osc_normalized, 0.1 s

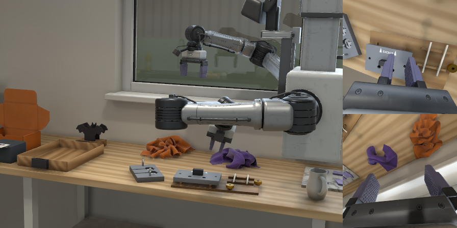R 528 -347 389, 1 0 -100, 93 -36 1, 94. L 349 -81 144, 28 -35 -89, -96 -13 -24, 26. Base. Camera -50 1671 577, 31 -93 -17, -95 -32 3

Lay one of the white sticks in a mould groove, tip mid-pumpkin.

[0.000, 0.000, 0.000, 0.000, 0.000, 0.000, -1.00, -0.100, -0.094, -0.089, -0.060, 0.074, -0.008, 0.45, 0.000, 0.000, 0.000]
